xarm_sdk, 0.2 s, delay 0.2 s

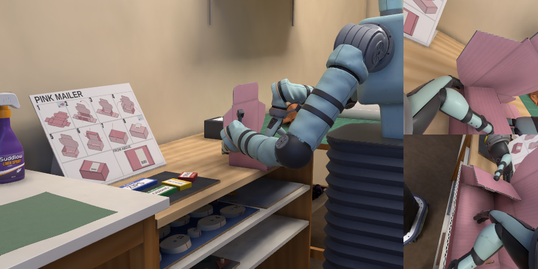R 397 -73 793, -25 -34 -90, 55 72 -43, 81, tips 24 -28 92, 18 98 98, 3 100 98. L 473 62 827, -12 -96 -24, -92 1 39, 74, tips 16 4 105, 18 -80 106, 4 -85 105. Base. Camera -341 1596 1196, 52 -83 -19, -85 -53 0
right.set_servo_cartesian([397.3, -72.9, 793.1, -154.8, 0.3, 143.0])
right.set_gripper_position(850)
right.move_thumb(24.1, -28.2, 92.4)
right.move_index(17.8, 98.5, 98.0)
right.move_middle(2.9, 99.6, 97.6)
left.set_servo_cartesian([473.4, 61.9, 827.4, 121.2, -62.6, -35.2])
left.set_gripper_position(780)
left.move_thumb(16.0, 4.2, 105.3)
left.move_index(17.7, -79.8, 106.3)
left.move_middle(4.5, -84.9, 105.2)
base.move(0.0, 0.0, 0.0)

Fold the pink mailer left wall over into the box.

right.set_servo_cartesian([397.7, -78.0, 785.9, -154.8, -0.1, 144.2])
right.move_thumb(13.5, -22.1, 96.6)
right.move_index(17.4, 99.1, 97.7)
right.move_middle(3.5, 99.0, 99.5)
left.set_servo_cartesian([469.3, 54.6, 808.6, 146.5, -56.1, -59.2])
left.set_gripper_position(291)
left.move_thumb(14.5, -24.0, 104.2)
left.move_index(17.5, -64.5, 106.4)
left.move_middle(3.4, -74.5, 105.0)
base.move(-0.1, 0.0, 0.0)
